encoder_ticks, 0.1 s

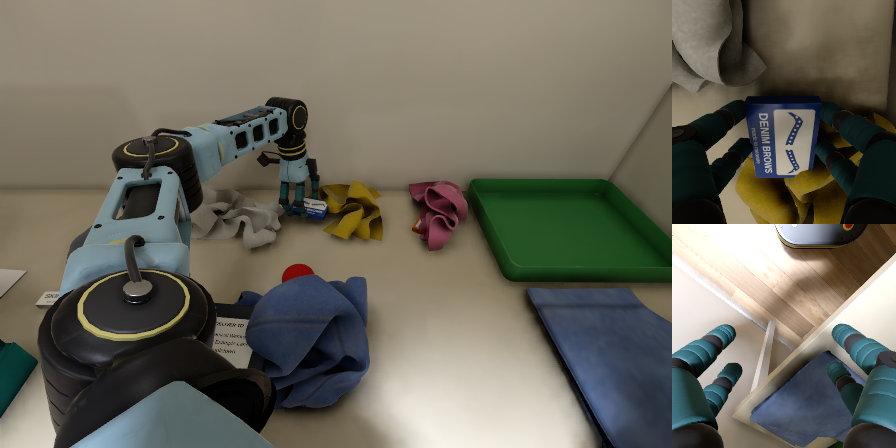R joints 91 55 -75 126 100 -103 -18, 368 -169 960, 0 0 -100, -1 100 0, 76, tips 19 -46 131, 19 46 131, -19 46 131, -19 -46 131. L joints 69 75 -74 57 93 -82 -168, 453 604 814, 5 -7 -100, 85 53 0, 54, tips 18 34 130, 19 -36 131, -19 -35 131, -19 35 131. Torso joints 611. Base. Head 50 42. Camera 108 66 1318, 48 57 -67, 77 -64 0
3082,2672,1200,3485,3187,881,1846,76,19,-46,131,19,46,131,-19,46,131,-19,-46,131,2831,2901,1209,2692,3104,1114,141,54,18,34,130,19,-36,131,-19,-35,131,-19,35,131,611,0,0,2048,2616,2525

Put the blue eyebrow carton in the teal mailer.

3082,2673,1200,3486,3187,881,1845,77,19,-47,131,19,47,131,-19,47,131,-19,-46,131,2857,2996,1235,2832,3105,1056,195,39,18,25,129,19,-19,128,-19,-19,128,-19,19,128,611,0,0,2048,2616,2525
